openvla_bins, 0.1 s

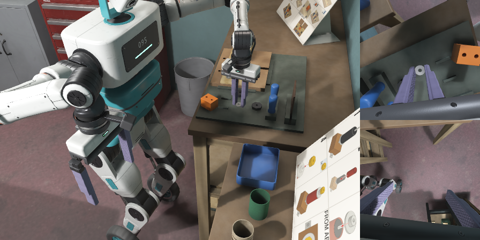R -162 135 792, 7 75 65, -48 60 -64, 128. L 225 -68 1273, 8 76 65, -84 -30 45, 22. Base. Camera 1707, -7 -76 -65

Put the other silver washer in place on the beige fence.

128 128 128 128 128 128 255 123 111 140 128 128 128 1 128 128 128
